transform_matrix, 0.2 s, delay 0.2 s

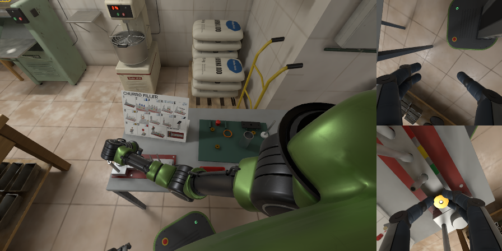R 540 60 907, -3 4 -100, -52 85 5, 18, tips 0 -18 144, 12 14 146, -12 21 147. L 138 217 893, 27 -2 -96, -96 7 -27, 70, tips 0 44 145, 12 -43 147, -12 -43 147. Base. Head -28 54. Camera 94 -33 1731, 51 -27 -81, -47 -88 0
right matrix: -0.851 -0.524 -0.031 0.540 -0.524 0.850 0.040 0.060 0.006 0.051 -0.999 0.907; gripper: 0.018; thumb: 0.000 -0.018 0.144; index: 0.012 0.014 0.146; middle: -0.012 0.021 0.147
left matrix: -0.076 -0.959 0.273 0.138 -0.997 0.073 -0.021 0.217 0.000 -0.273 -0.962 0.893; gripper: 0.070; thumb: 0.000 0.044 0.145; index: 0.012 -0.043 0.147; middle: -0.012 -0.043 0.147
base: 0.000 0.000 0.000
head: -0.487 0.949

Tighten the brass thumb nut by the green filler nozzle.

right matrix: -0.880 -0.475 -0.025 0.543 -0.475 0.879 0.045 0.061 0.001 0.051 -0.999 0.909; gripper: 0.003; thumb: 0.000 -0.005 0.139; index: 0.012 0.009 0.144; middle: -0.012 0.004 0.141
left matrix: -0.076 -0.959 0.271 0.138 -0.997 0.073 -0.021 0.217 0.001 -0.272 -0.962 0.892
